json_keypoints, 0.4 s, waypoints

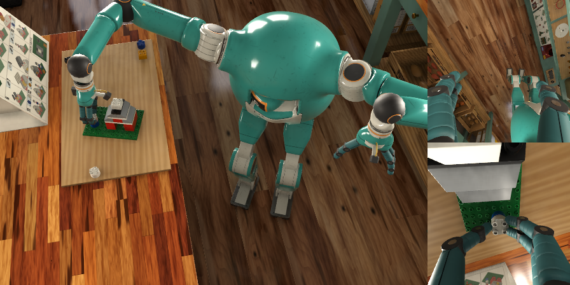R 328 -591 864, 6 -3 -100, 98 17 5, 22, tips 0 -20 144, 12 19 146, -12 20 146. L 371 296 1032, 1 0 -100, 0 -100 0, 126, tips 0 75 145, 12 -74 147, -12 -74 147. Base. Camera 1152 112 2158, -53 -17 -83, -29 96 -1
{"right": {"points": [320.9, -586.8, 983.4, 307.5, -594.5, 862.6, 348.7, -587.5, 864.8], "thumb": [0.0, -19.6, 144.4], "index": [11.5, 18.6, 145.8], "middle": [-11.5, 19.9, 146.2]}, "left": {"points": [369.9, 296.3, 1152.3, 370.6, 223.1, 1032.4, 370.8, 369.2, 1032.3], "thumb": [0.0, 75.1, 145.4], "index": [11.5, -74.0, 146.6], "middle": [-11.5, -74.0, 146.6]}, "base": [0.0, 0.0, 0.000]}

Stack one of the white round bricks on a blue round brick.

{"right": {"points": [320.6, -587.0, 978.9, 314.2, -593.3, 858.4, 341.7, -588.6, 859.9], "thumb": [0.0, 6.1, 132.1], "index": [11.5, -1.1, 137.9], "middle": [-11.5, -2.1, 138.0]}, "left": {"points": [371.2, 295.9, 1152.4, 371.2, 222.8, 1032.4, 371.1, 368.9, 1032.4]}, "base": [0.1, 0.1, 0.000]}
